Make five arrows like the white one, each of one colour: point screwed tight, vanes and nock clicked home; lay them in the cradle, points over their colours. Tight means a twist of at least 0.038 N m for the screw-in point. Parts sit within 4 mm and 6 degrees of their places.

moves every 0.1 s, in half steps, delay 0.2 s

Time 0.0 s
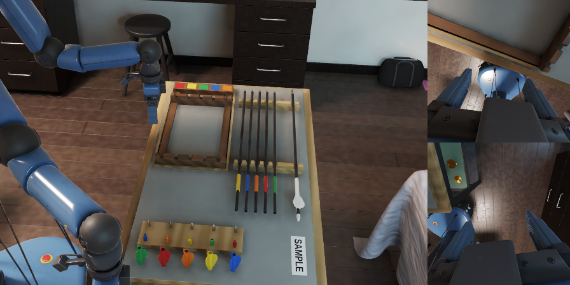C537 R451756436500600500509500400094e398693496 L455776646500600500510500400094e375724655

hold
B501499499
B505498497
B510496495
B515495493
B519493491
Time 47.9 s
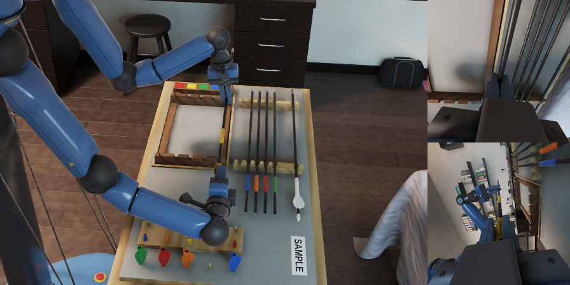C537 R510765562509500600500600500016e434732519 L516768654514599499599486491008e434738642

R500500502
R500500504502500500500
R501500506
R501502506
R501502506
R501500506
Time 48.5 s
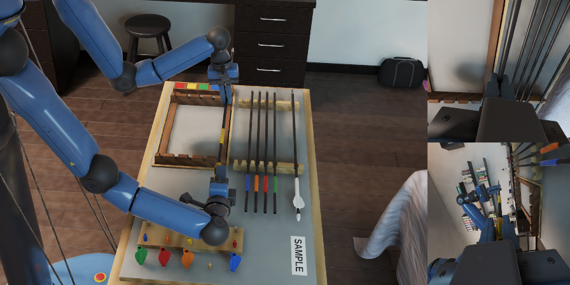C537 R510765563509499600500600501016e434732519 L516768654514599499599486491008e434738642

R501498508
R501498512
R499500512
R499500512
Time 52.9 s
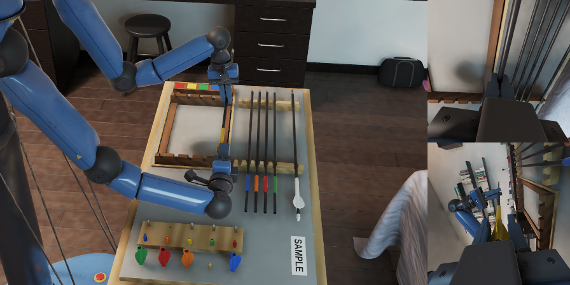C537 R512765585509500600500600500032e434733528 L516768654514599499599486491008e434738642

R491506425492500501500
R488510435482500502500
R484516451474500501500
R482522466466500502500
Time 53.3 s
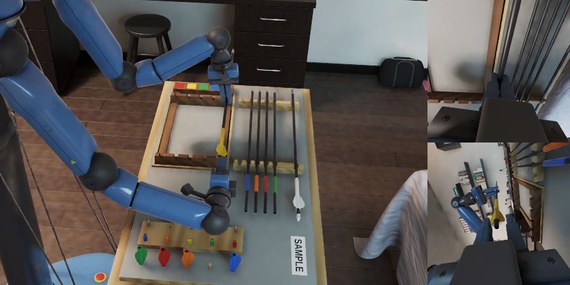C537 R511766569509504600499600496028e433733522 L516768653514599499599486491008e434738642

R482522470462500502500
R480522470462498502500
R480524468464498504500
R482524466464500504500
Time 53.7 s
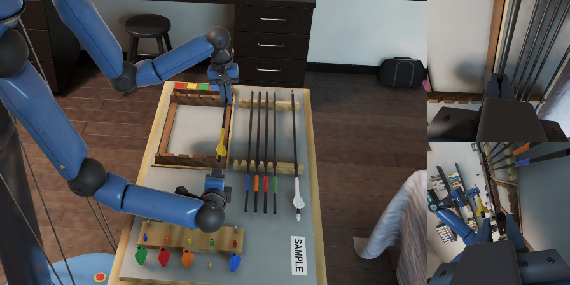C537 R507771561509530595498595470028e426737521 L516768654514599499599486491008e434738642

R482524466462500502500
R482522468462500502500
R482522468462500502500
R482522466462498502500
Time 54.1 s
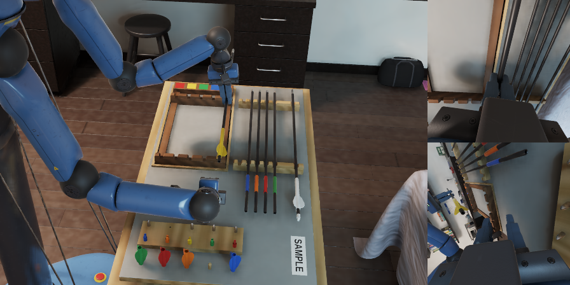C537 R503776553507556583495583445028e421739521 L516768653514599499599486491008e434738642

R482522466462498502500
R482520464462500502500
R482520464462500502500
R480520464462500504500
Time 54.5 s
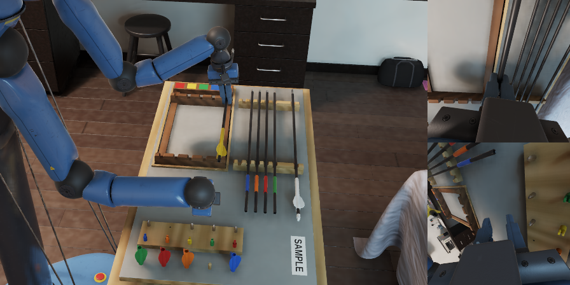C537 R498781546505577563494563423028e417740523 L516768654514599499599486491008e434738642

R479518462462500504500
R481518462462500502500
R481518462464500502500
R482518464464500502500
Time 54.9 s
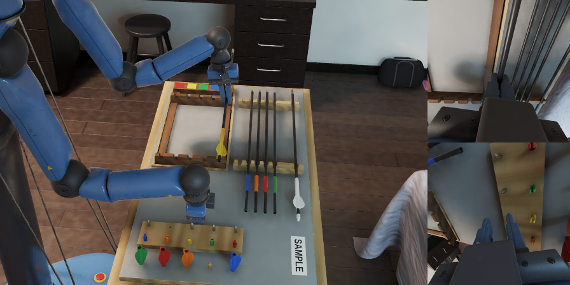C537 R494786537503592538492538408028e414741525 L516768654514599499599486491008e434738642

R482516464462500502500
R482514466464500504500
R487510473474500503500
R492506483484500502500
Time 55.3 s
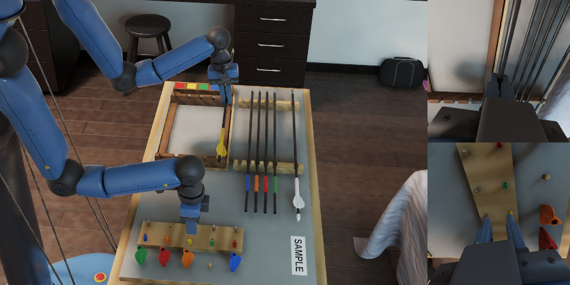C537 R490789529501599511491511401028e411742527 L516768654514599499599486491008e434738642

R497502490492500501500
hold
hold
hold
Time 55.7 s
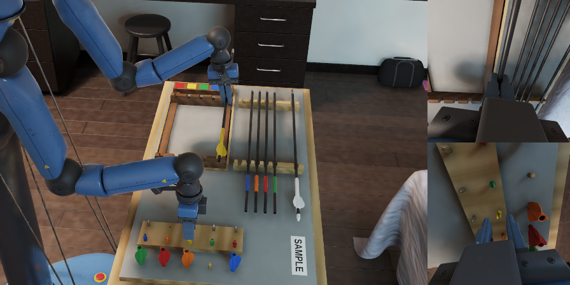C537 R488791526500600500491500400028e410743528 L516768654514599499599486491008e434738642

R500506502
R500516502
R500524500
R500530500
R500532500
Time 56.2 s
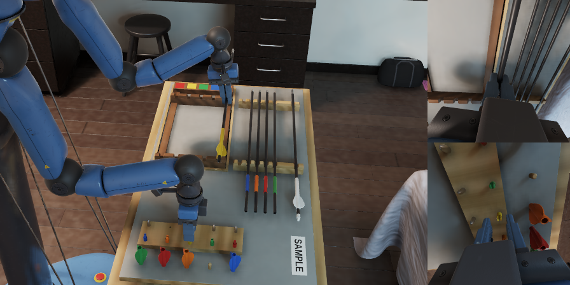C537 R489793526499600500491500400028e410743528 L516768654514599499599486491008e434738642

R500526500
R498514500
R498506500
hold
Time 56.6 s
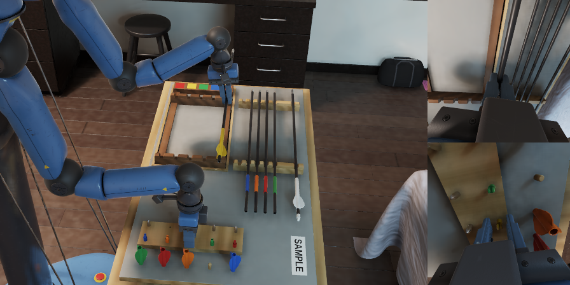C537 R489799526499600500491500400028e409743528 L516768654514599499599486491008e434738642

hold
R500498500500498498472
hold
R500500500500500500500
hold
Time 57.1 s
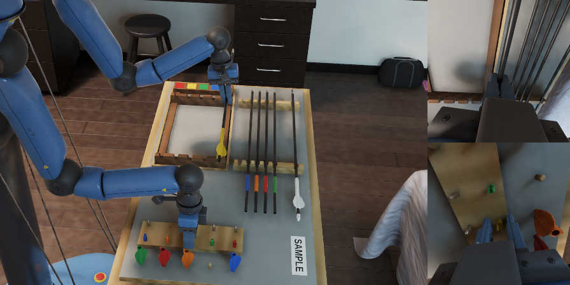C537 R489800526500600500491500400028e409743528 L516768654514599499599486491008e434738642

hold
hold
hold
hold
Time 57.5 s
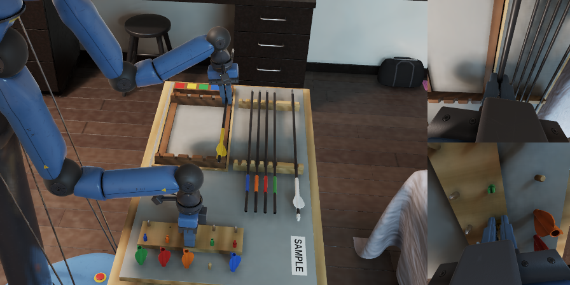C537 R489800526500600500492500400010e409743528 L516768654514599499599486491008e434738642

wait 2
R500494500
R500486500
R500476504502500500500
R503468508508500499500
R508468515518500500500
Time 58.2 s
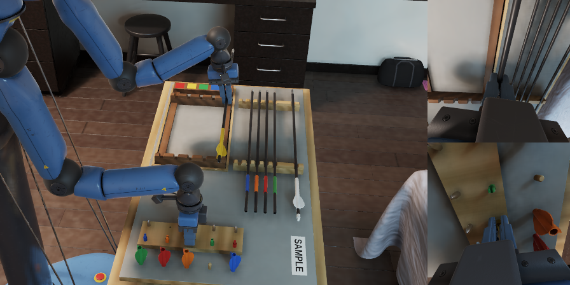C537 R489798526500600500492500400009e409743528 L516768654514599499599486491008e434738642

R511474523526500499500
R514478531534500498500
R516478532538500498500
R516478532538500498500
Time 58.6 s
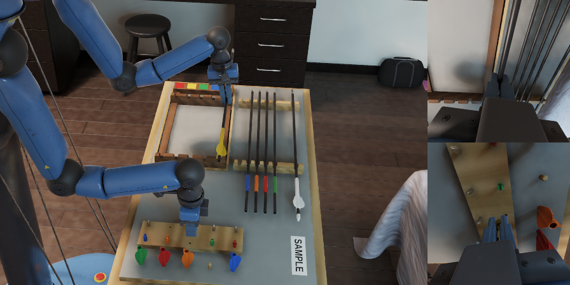C537 R490792529501599513492513401009e410743527 L516768654514599499599486491008e434738642

R516478532538500498500
R516478534538500496500
R514476533538500496500
R514476533538500498500
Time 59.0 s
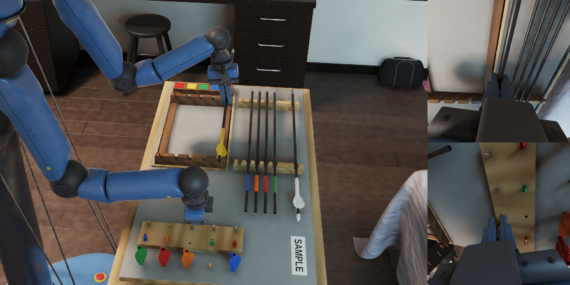C537 R494787537503591540492540409009e414742525 L516768653514599499599486491008e434738642

R516474532538500498500
R516474530538500498500
R516476530538502498500
R516474530538502498500
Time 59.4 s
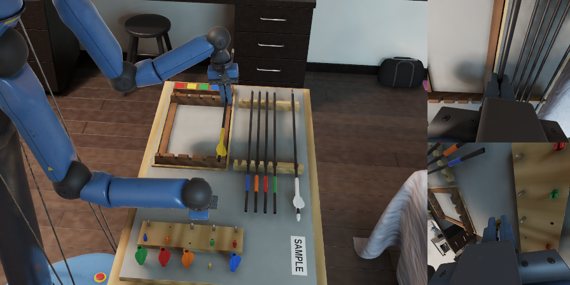C537 R497782544505576565494565424009e416741522 L516768654514599499599486491008e434738642

R516472530538500498500
R513474529538500498500
R515474528538500496500
R515472528538500496500
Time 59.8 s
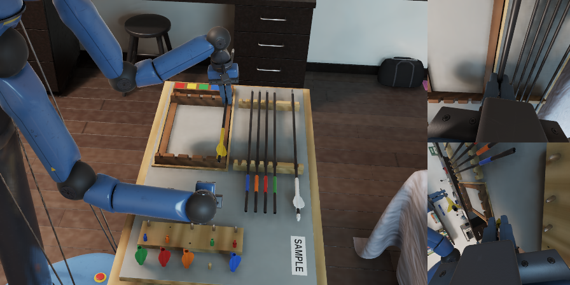C537 R501776551507554584495584446009e420739521 L516768654514599499599486491008e434738642

R513472529538500498500
R515472526538500498500
R515472526538500498500
R513474525532500498500
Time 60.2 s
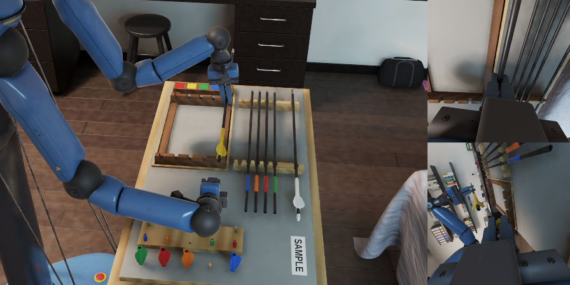C537 R505770557508527596498596473009e424737519 L516768654514599499599486491008e434738642

R509482523524500499500
R505490522514500498500
R502494518506502499500
R501496510
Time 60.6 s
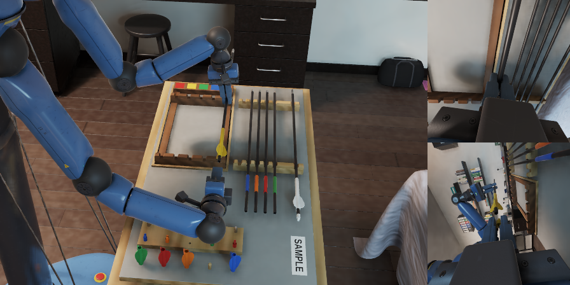C537 R508765563508503600499600497009e430735519 L516768654514599499599486491008e434738642

hold
R500500502
hold
hold
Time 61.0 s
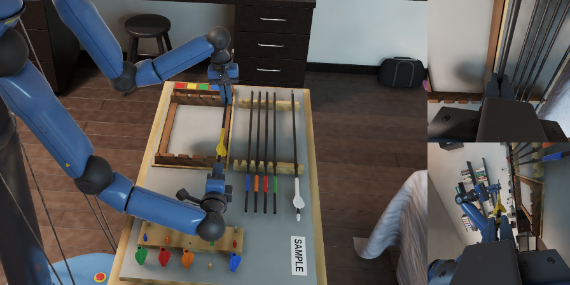C537 R508764565509500600500600500009e430735520 L516768654514599499599486491008e434738642

hold
R498498502
R498498504
R499500508
R497500510
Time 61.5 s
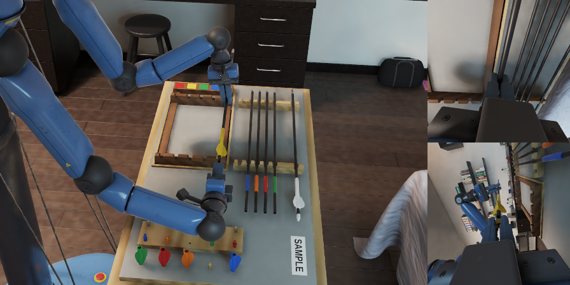C537 R508765565509500600500600500009e430735521 L516768654514599499599486491008e434738642

R499500510
R499500508
R499498510
R500498516
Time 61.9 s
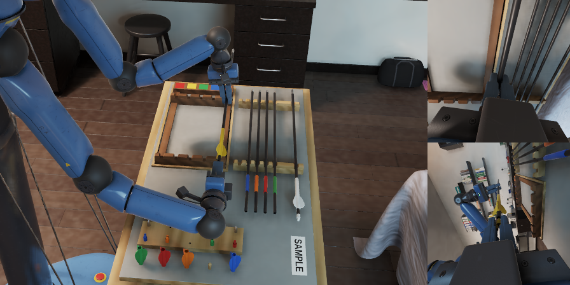C537 R508765568509500600500600500009e429735521 L516768654514599499599486491008e434738642

R503500522
R501500524
R501500524
R501500522
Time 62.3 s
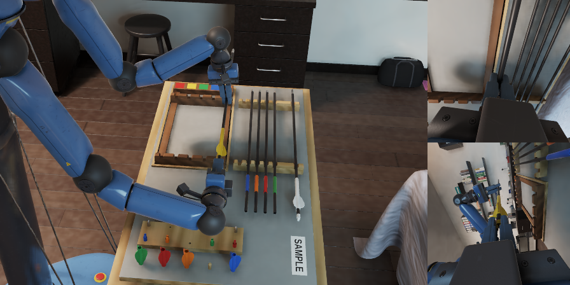C537 R508764571509500600500600500009e429735523 L516768654514599499599486491008e434738642

L499500488
R499498510
R498498500 L498500486498500500500
R497500492
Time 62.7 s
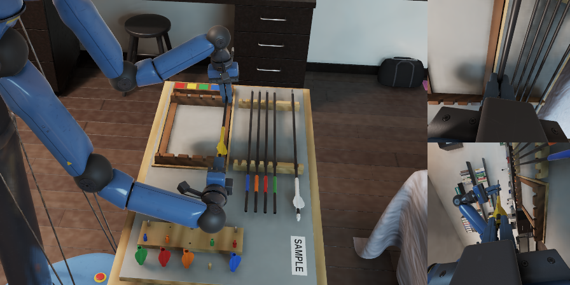C537 R509765572509500600500600500009e429735523 L516768655515599500599486492008e434738642

R497500488
R499500488
R499500492
hold
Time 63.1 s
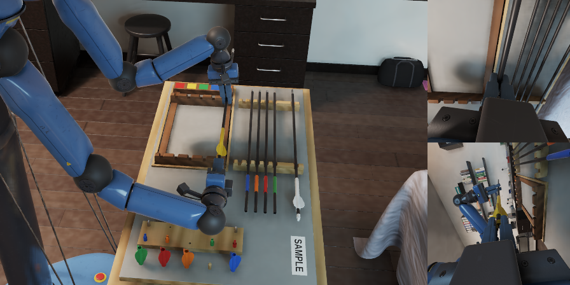C537 R508765571509500600500600500009e429735523 L516768654514599499599486491008e434738642

hold
R499500494500500500517
hold
hold
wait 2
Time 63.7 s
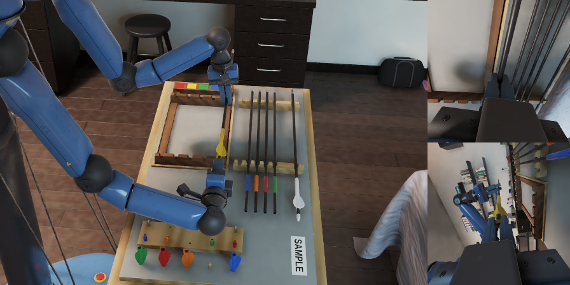C537 R508764570509500600500600500009e430735522 L516768653514599499599486491008e434738642

hold
R500500496
R498500484
R493500473496500500500 L498500498
R488504463490500499500 L494502497
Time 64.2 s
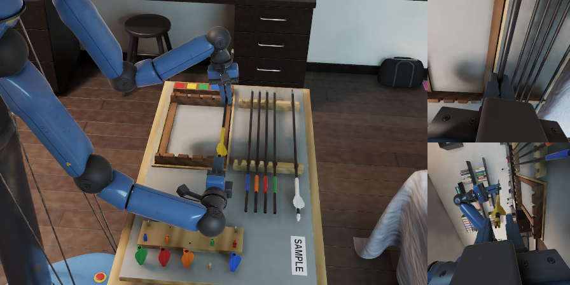C537 R508765569509500600500600500026e430735522 L516768654514599499599486492008e434738642

R478512464482500500500 L477510493
R469518475472500501500 L452522485
R460522485466500502500 L429534478
R458522487464500502500 L414542474
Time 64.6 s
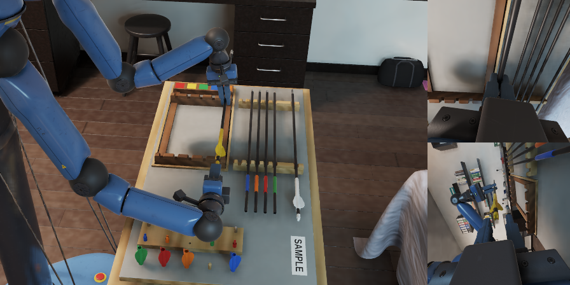C537 R506766562509508599499600492026e426737520 L514769653514599499599486492008e431739641

R458524487462500504500 L408546472
R458524487462500504500 L406546471
R460524487464498502500 L412548472
R460524485464498502500 L421550475500500500500
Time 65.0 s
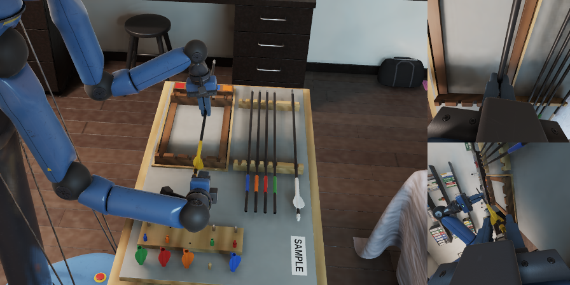C537 R497771559509535593497594465026e415741522 L496778648515599499599485492008e412744638

R460524485462500502500 L439552481
R460524485462500502500 L467550490
R458522485462498504500 L485544496
R460522483462500504500 L496534498
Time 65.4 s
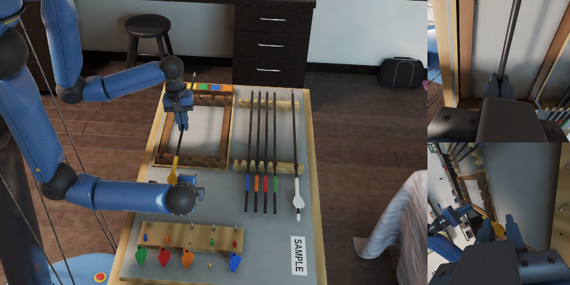C537 R488777555507560580495580440026e405744525 L479789642515599499599485492008e392745635

R462522482462500502500 L500524500
R460522483462498502500 L502514502
R457522481462500502500 L500506500
R457520481464500502500
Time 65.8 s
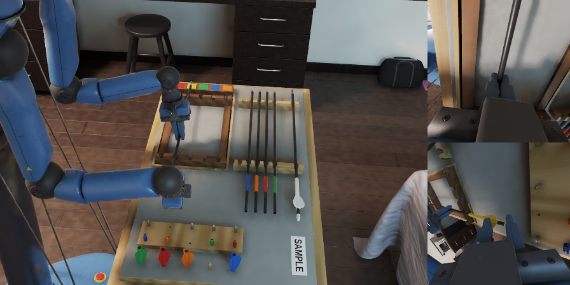C537 R479782552505581559493559419026e397745527 L477797642515599499599485492008e389745635

R459518481464500504500 L500500500500500500511
R459518481462500504500
R459518481462498502500
R459518481462498502500
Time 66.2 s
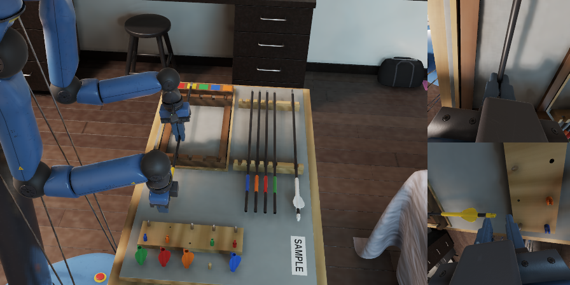C537 R469786547503594533492534406026e389745528 L477798642515599499599485492008e389745635

R466514484468500504500 L498498500
R475510489478500503500
R485506492486500502500
hold
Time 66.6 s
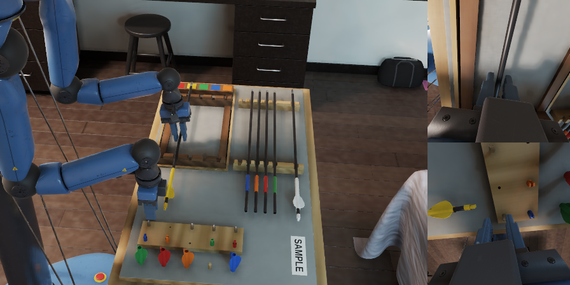C537 R461790543501600506492506401026e383745528 L477798642515599499599485492019e389745635

R500500500
hold
hold
L498488500
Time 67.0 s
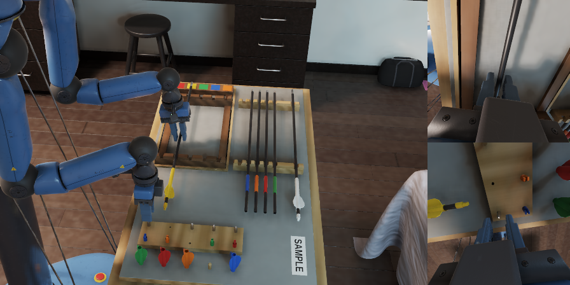C537 R459791542500600500492500400026e381745527 L477798642515599499599485492019e389745635

L498476500
L504464500
L516458498
L544468497
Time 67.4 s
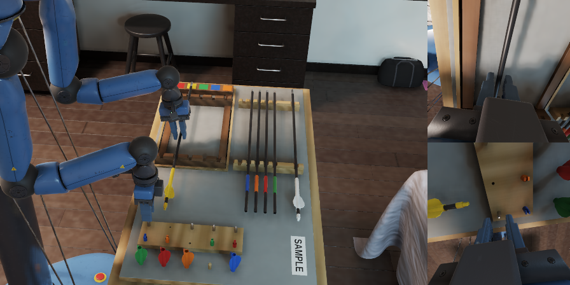C537 R459791542500600500492500400026e382745527 L477796642515599499599485492019e389745635

L574484495500500502500
L596498493
L606504492500500502500
L608504491500500502500
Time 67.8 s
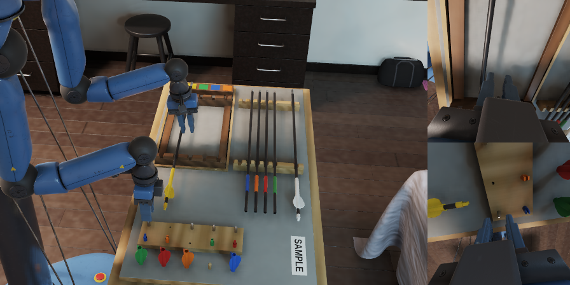C537 R459791542500600500492500400026e382745527 L484789641515599499599485492019e400745636

L608504491500500502500
L608504491500500502500
L604502492498500502500
L596502493
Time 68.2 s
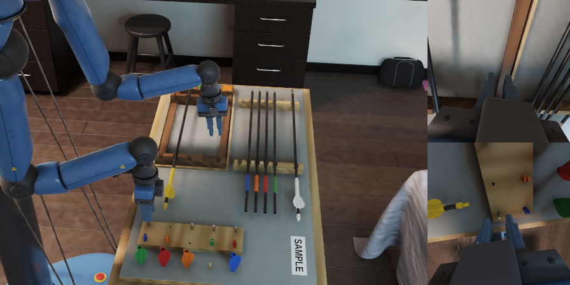C537 R459791543500600500492500400026e382745527 L507790639512599500599488492019e424741637

L582504494500500500500
L554502496
L526500499500500500500
hold
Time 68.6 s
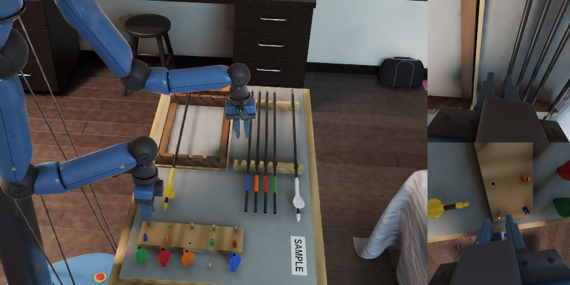C537 R459791542500600500492500400026e381745527 L531791637510600499599490492019e445732637

L500498500
hold
hold
R500506498 L500508500
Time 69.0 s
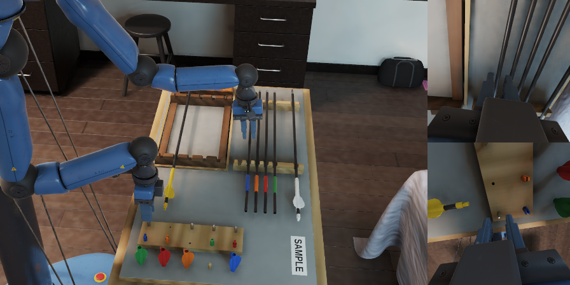C537 R459791542500600500492500400026e382745527 L535791637510600499599490492019e449729636

R500514498 L502516500
R500524500 L504526500
R500532500 L504534500
R500532498 L502532500
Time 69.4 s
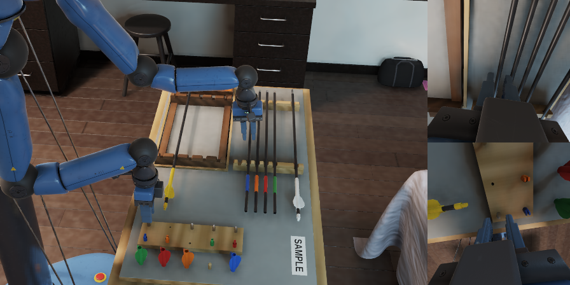C537 R459792542500600500492500400026e381745527 L535793637510600499599490492019e449729636

R500524500 L502522500
R500514500 L502512500
R498506500
L500500500
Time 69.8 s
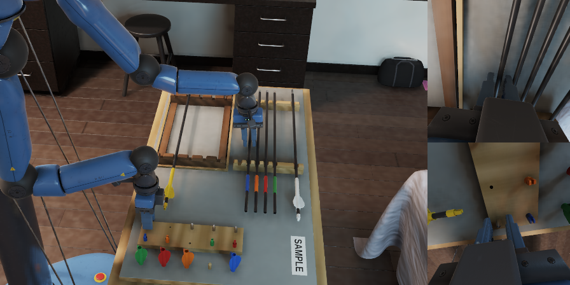C537 R459799542500600500492500400026e381745527 L536800637510600499599490492019e451728636

R500500500
R500500500500500500474 L500500500500500500481
hold
hold
hold
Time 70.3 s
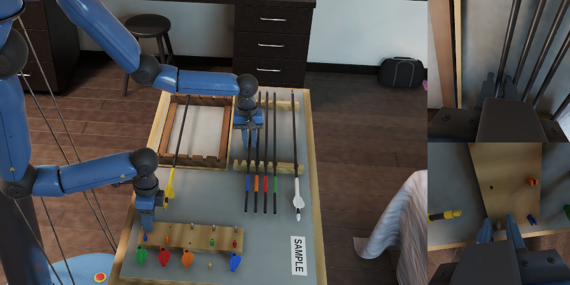C537 R459800542500600500492500400026e381745527 L536800637510600499599490492019e451728636

hold
hold
hold
hold
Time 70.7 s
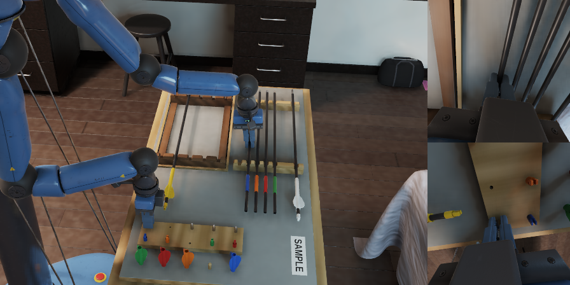C537 R459800542500600500492500400008e381745527 L536800637510600499599490492008e451728636

R500494500 L500492500
R500486500 L500482502
R504476502502500500500 L501468510
R508470503506502499500 L500456518500504500500
R521470508518502496500 L505440524500510498500
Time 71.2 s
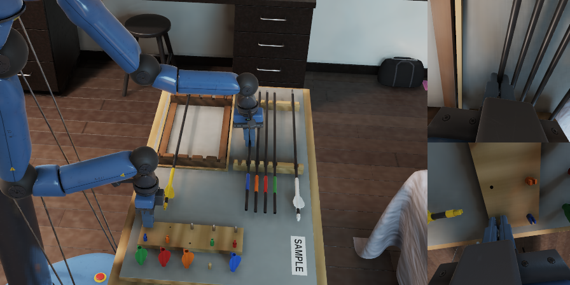C537 R459798542500600500492500400008e381745527 L536799637510599499599490492008e451728636

R535474510528502495500 L507426527502518498500
R544476513532502494500 L510416521502526496500
R546478513536502494500 L514414513502532496500
R548480515538504494500 L511426509502536496500
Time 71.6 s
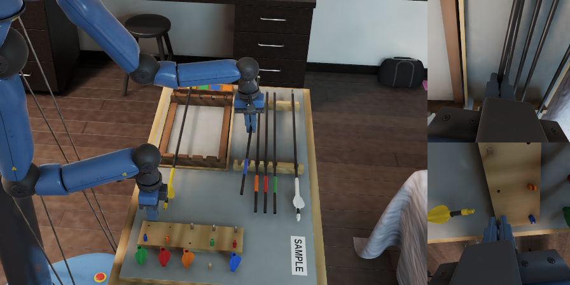C537 R464792544502599513491513401008e384745528 L537786642511599499598489484008e450728639

R550478514538504496500 L509442505504536496500
R548478515538502496500 L504468504504538498500
R548476513538504494500 L502488502506542499500
R548476513536504494500 L500498500508552499500
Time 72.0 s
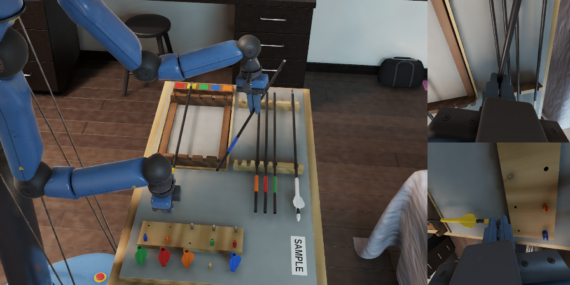C537 R474787547507592540490540409007e391745528 L539770644515599497590485459008e452727640

R548476513536502494500 L500498498510564497500
R548476513538504494500 L500500500510574497500
R548474513538504494500 L500500500512580499500
R548474513538504494500 L500498500514582496500
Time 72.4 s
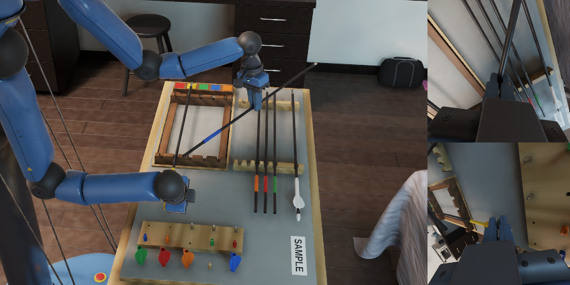C537 R484783549511579561490562422007e400745526 L540768644515599496571487431008e453726640

R548474511538504494500 L500500500512582497500
R547474509538504494500 L498500500512582499500
R548474511536502494500 L498498500512580497500
R548472511536502494500 L500500500512582497500
